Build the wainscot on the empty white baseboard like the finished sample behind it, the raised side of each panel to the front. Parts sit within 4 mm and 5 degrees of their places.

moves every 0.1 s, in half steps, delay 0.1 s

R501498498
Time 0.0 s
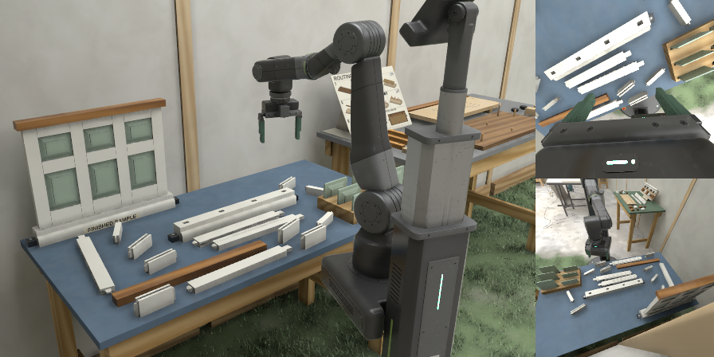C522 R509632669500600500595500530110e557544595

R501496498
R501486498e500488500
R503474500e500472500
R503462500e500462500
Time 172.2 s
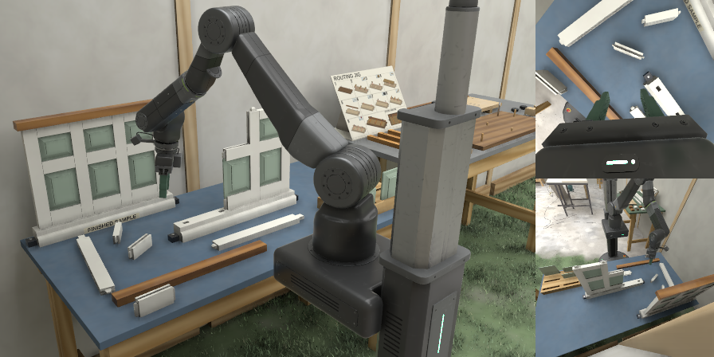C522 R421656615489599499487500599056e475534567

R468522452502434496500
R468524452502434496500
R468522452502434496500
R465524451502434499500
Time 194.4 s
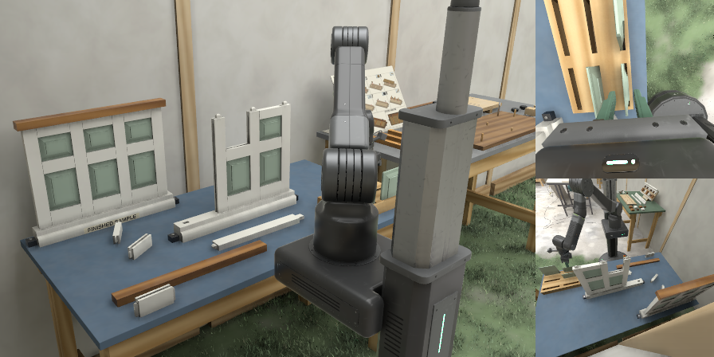C522 R584676680513599511562500422032e554549617

R501542497
R499552496
R499556496
R501548497
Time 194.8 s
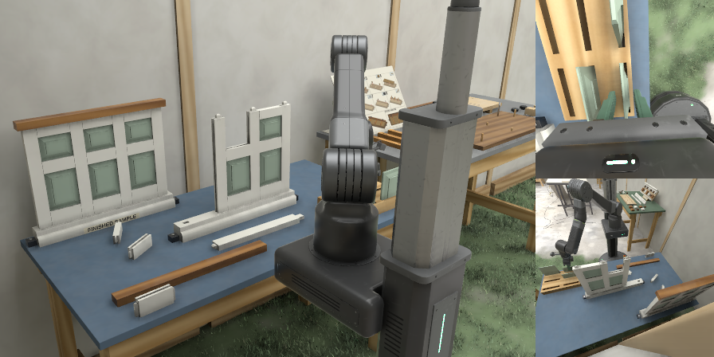C522 R584686680513599511562500422032e554555620

R501534497
R501522497
hold
hold
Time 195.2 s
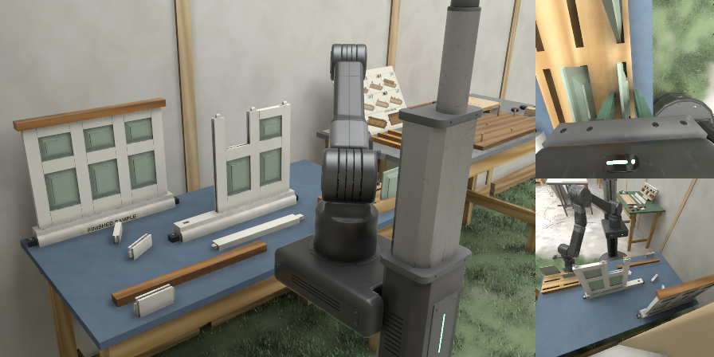C522 R584694680513599511562500422032e555561623

R499498498500500500468
hold
hold
hold
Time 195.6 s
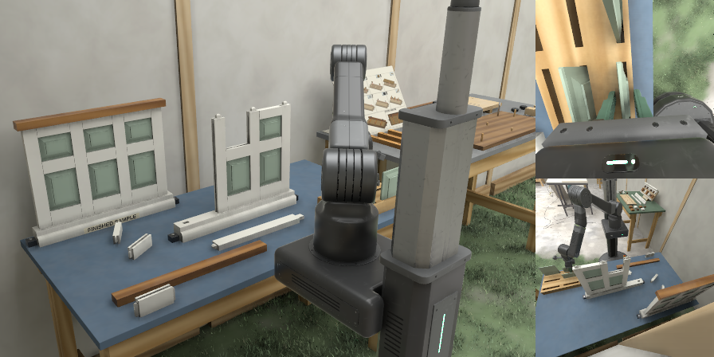C522 R584694680513599511562500422032e555562624

hold
hold
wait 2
R499484498
R499472498
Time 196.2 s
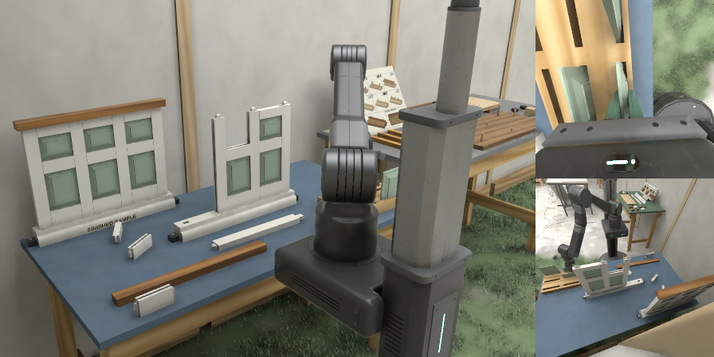C522 R584694680513599510562500422013e554562624

R499464498
R499462498
R499456498
R496450498
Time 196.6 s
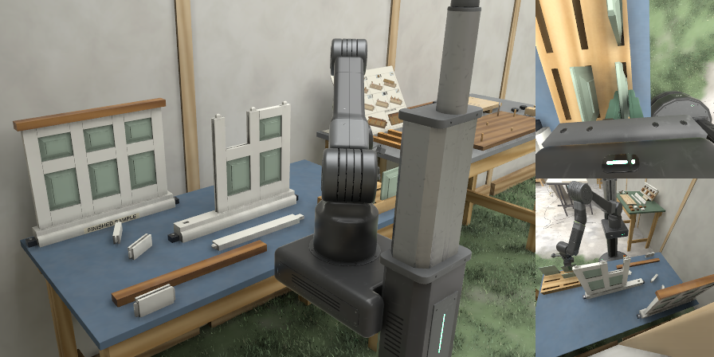C522 R584687680513599510562500422013e554557621

R481434493
R465422487
R448418484
R437420482
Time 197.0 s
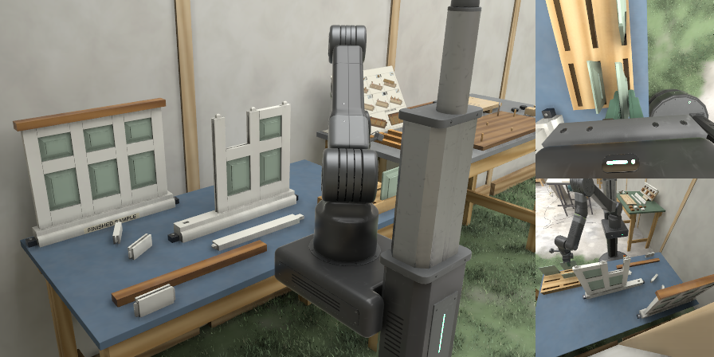C522 R580674679513599511562500422013e551546615

R429422480
R424424481
R423426479
R421430479
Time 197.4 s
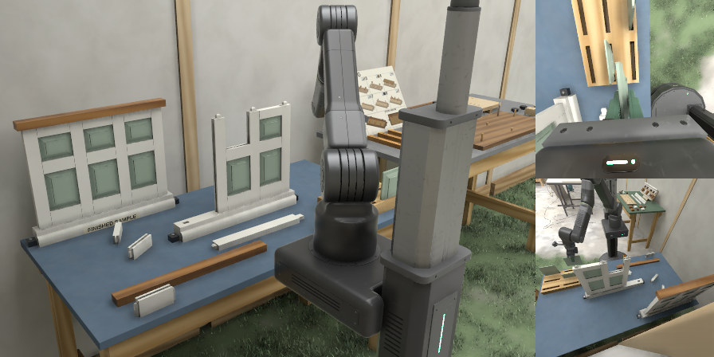C522 R565657675513598511562500422013e542534605

R421430479
R419432477
R418432478
R418434478
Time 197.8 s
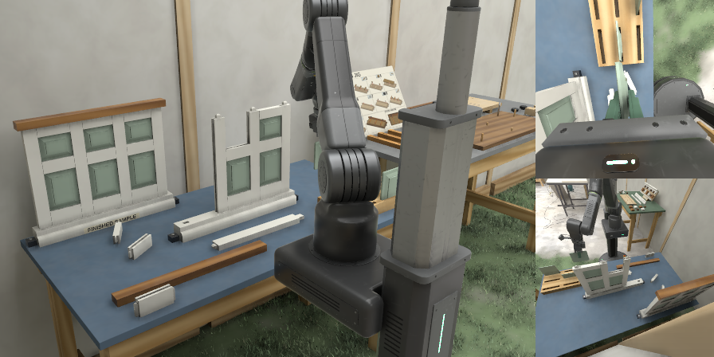C522 R547642671513599511562500422013e533524595

R418434478
R416434479
R416436479
R417436481
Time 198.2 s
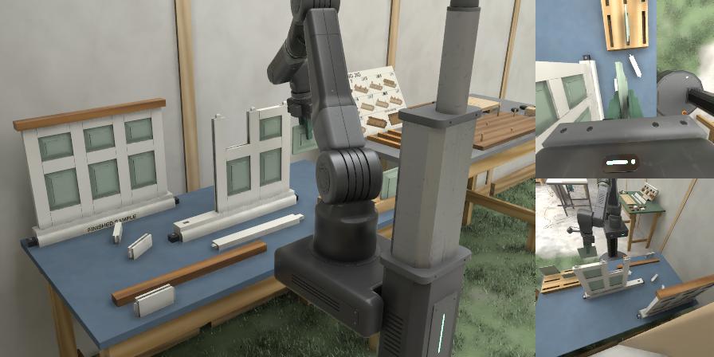C522 R529627667513599511562500422013e526518584

R416436482
R413436486
R413438489
R414440490
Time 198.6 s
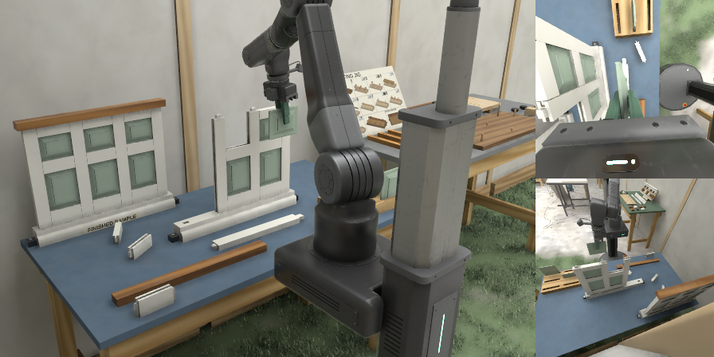C522 R510613664513599511562500422013e521514577

R416444497
R421450505
R433462511
R450472515
